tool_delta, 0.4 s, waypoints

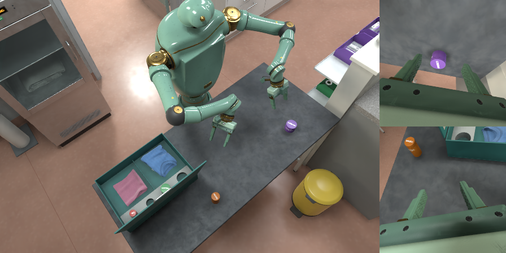R 51 1248 638, -32 74 -59, -87 1 49, 68. L 398 1259 869, 23 93 -30, 78 0 63, 81. Base. Camera 1398, -6 86 50, 100 8 0

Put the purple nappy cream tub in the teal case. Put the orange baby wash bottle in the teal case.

R592411582500500500500 L460499547500500500500 B500500500
